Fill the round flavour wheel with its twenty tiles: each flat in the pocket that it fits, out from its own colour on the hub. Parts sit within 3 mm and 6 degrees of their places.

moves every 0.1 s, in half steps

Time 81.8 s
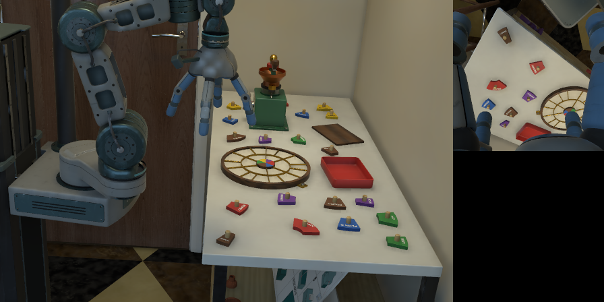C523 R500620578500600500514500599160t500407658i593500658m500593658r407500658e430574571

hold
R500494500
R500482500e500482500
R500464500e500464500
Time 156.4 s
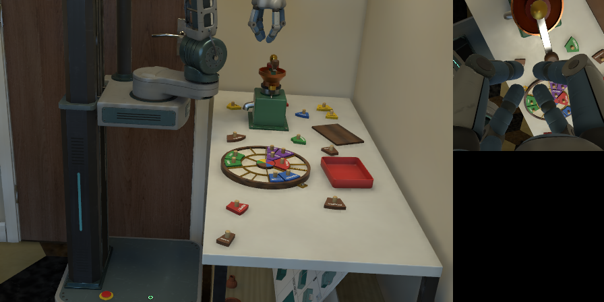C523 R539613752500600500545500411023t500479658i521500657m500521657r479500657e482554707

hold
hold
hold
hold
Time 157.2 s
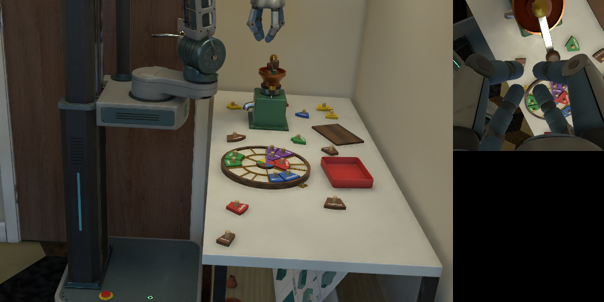C523 R538613752500600500545500411023t500479658i521500657m500521657r479500657e482554707

R495506510
R488516523
R479532546501502502500
R471548568
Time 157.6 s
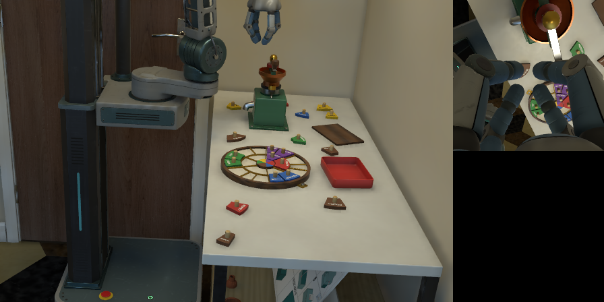C523 R535618758499600500544500410023t500479658i521500657m500521657r479500657e483554708

R469562587503504501500
R468568600503504503500
R477570606503504503500
R485572607503504503500
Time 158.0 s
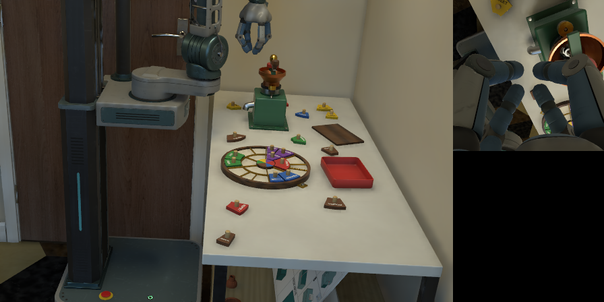C523 R530632779498600501542502409023t500479658i521500657m500521657r479500657e489554719

R497574606503504503500
R509576604505504503500
R522580598505504503500
R530588589505504503500
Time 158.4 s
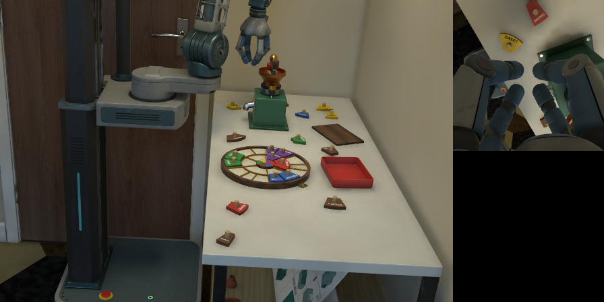C523 R532648800495600502539504408023t500479658i521500657m500521657r479500657e499556739

R532598574
R531608559502502499500
R527610540502502499500
R522606524e542544554
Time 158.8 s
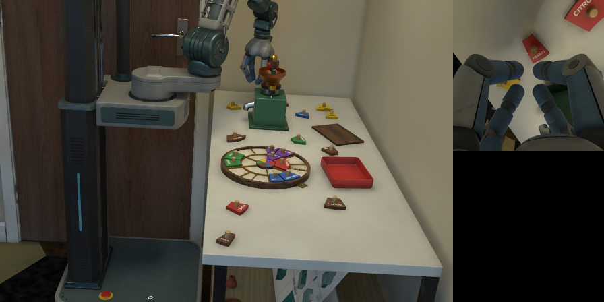C523 R538670811494600503538505408023t500479658i521500657m500521657r479500657e509563757

R514584512
R508560504
R503542503
R503532501
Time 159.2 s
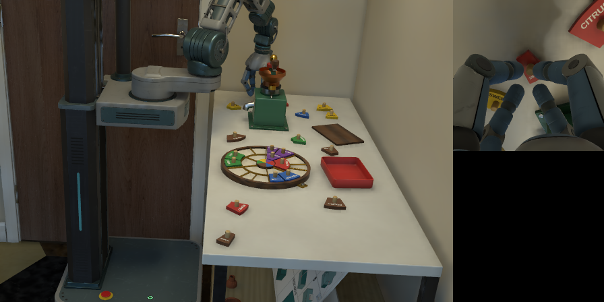C523 R539682812494600503538505408023t500479658i521500657m500521657r479500657e514569764

R502518499502500499500
hold
hold
hold
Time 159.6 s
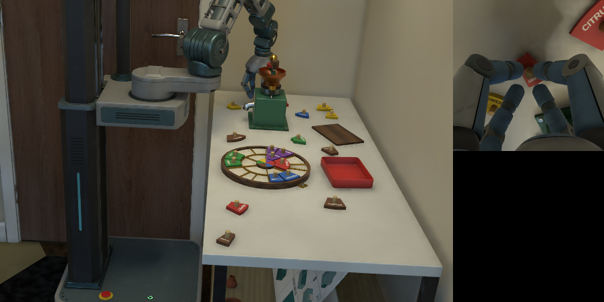C523 R539684812494600504538506408023t500479658i521500657m500521657r479500657e515570765

R500512500t500506500i496500501m500495500r504500501
R500522500
R500524500t500506500i495500500m500495500r505500500
R500516500t500506500i494500500m500495500r506500500
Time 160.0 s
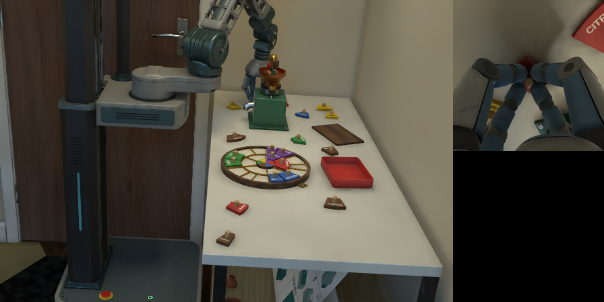C523 R539688812494600504538506408012t500485658i516500658m500516658r483500658e516571766

R500508500t500506500i494500500m500495500r506500500
Rt500502500i495500500m500497500r506500500
Rt500504498i496500498m500496498r504500498
R499500498t500508495i489500494m500489494r510500494
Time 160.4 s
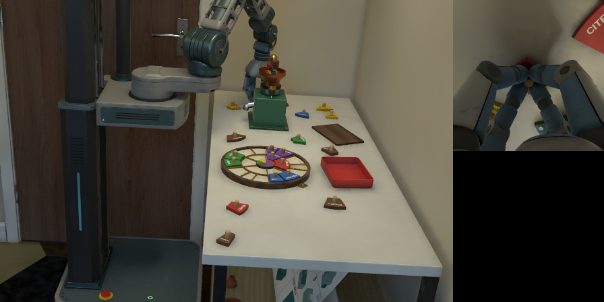C523 R539688813495600504538506408008t500487658i514500659m500515658r486500658e516572767

R504490499500498500500t500513493i483500490m500483490r517500490
R512474498500494500500t500514493i481500489m500481489r519500489
R534452494500484500500t500513493r518500489
R558438486500472500500
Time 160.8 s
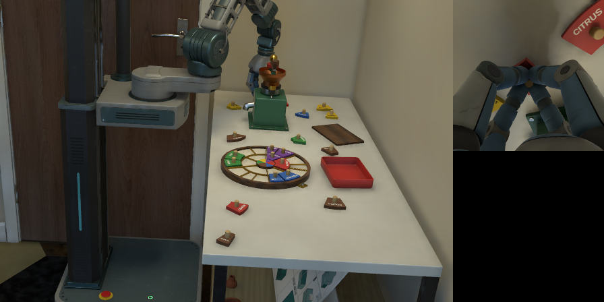C523 R544681812495600504545506411006t500488658i513500658m500514657r487500657e516570764

R582434474500460500500
R597440461500452500500
R602448445500450500500
R597458430498450501500
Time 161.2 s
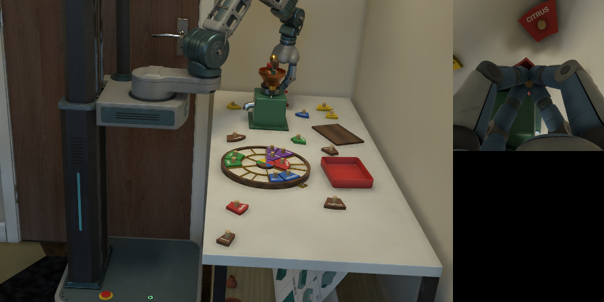C523 R561670804494600502569506428006t500488658i513500658m500514657r487500657e522570757

R588466414498454501500
R576474403500456500500
R563482388500460500500
R550486379500466500500
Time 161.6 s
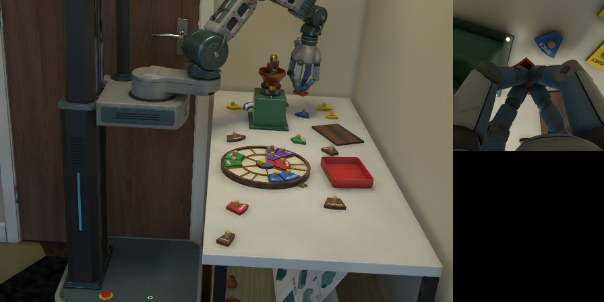C523 R578664781493600499589506456006t500488658i513500658m500514657r487500657e527571746

R536492375500470500500e504496425
R525498371499474498500e497494423
R511502369499478498500
R503502369498480501500
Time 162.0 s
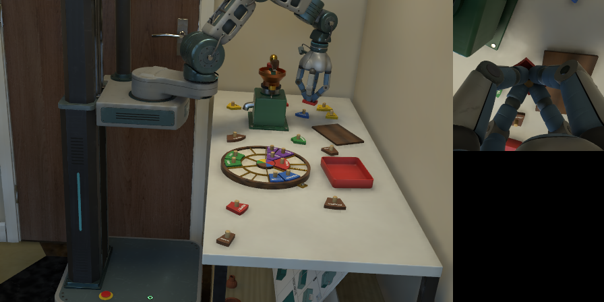C523 R582664754494600499596506472006t500488658i513500658m500514657r487500657e527569730

R497506369498482501500
R490508369500484500500
R484510369500484500500
R480512370498484501500
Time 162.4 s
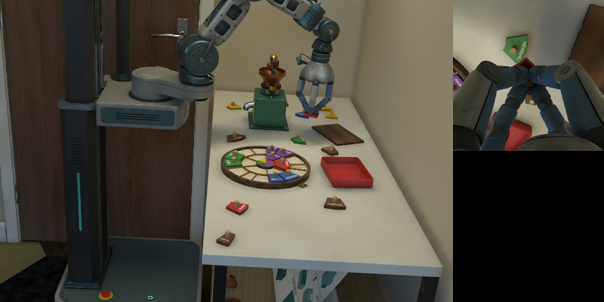C523 R580666726494600498599506484006t500488658i513500658m500514657r487500657e523566716

R479514372498486501500
R476514371500486500500
R473516372500484500500
R471520373498484501500
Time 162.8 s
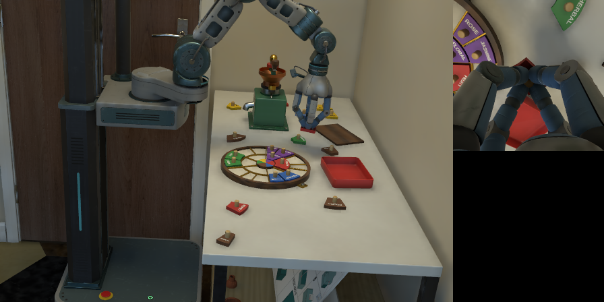C523 R574669700494600497600506495006t500488658i513500658m500514657r487500657e518565702

R469524375498482501500e480508435
R468528378500482500500
R469532388500482500500
R475536407500484500500
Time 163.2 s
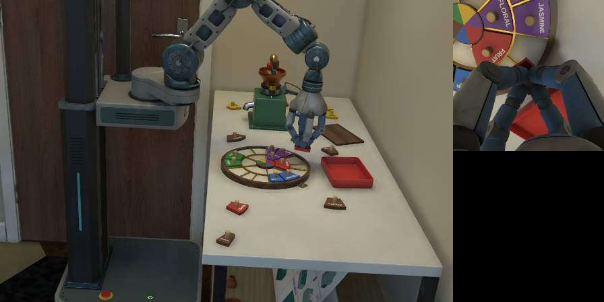C523 R568675675494600496600506508006t500488658i513500658m500514657r487500657e515567689

R485534438497488499500
R490530461497492499500
R497524482500496500500
R498518492
